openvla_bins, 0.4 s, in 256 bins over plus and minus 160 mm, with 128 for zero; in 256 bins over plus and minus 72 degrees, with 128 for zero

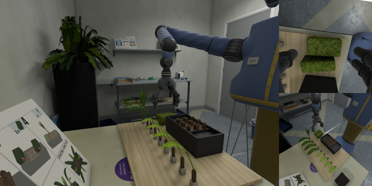R 167 73 877, 2 98 19, 95 -8 31, 121, tips 0 -72 176, 15 71 178, -15 71 178. Base. Camera 1132, -2 -98 -19

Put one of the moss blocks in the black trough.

129 164 134 128 128 128 203 128 128 128 128 128 128 128 128 128 128 128 128
